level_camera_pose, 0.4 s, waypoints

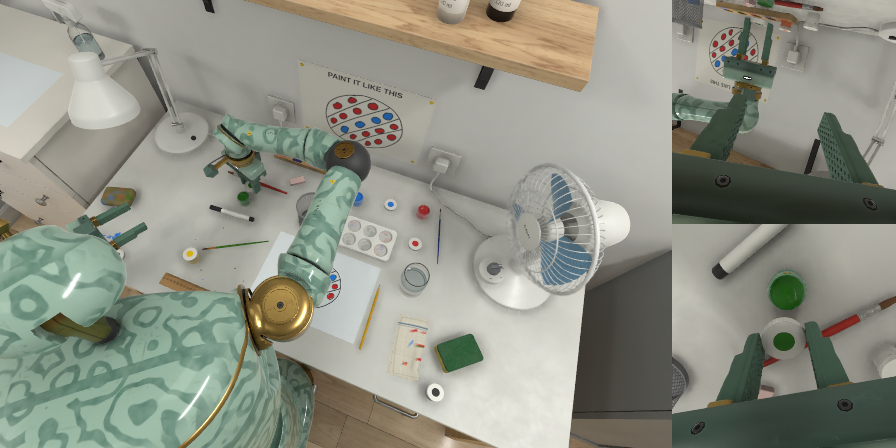R -228 881 575, -1 100 0, -76 -1 64, 37. L -474 791 419, 69 18 70, -71 0 70, 64. Base. Camera 1700, 1 89 46, 100 -1 0
R443720394499600500424499564037 L381698355569518570429500570064 B500500500

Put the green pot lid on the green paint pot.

R440720395499600501415499553027 L365695348558518579419501559064
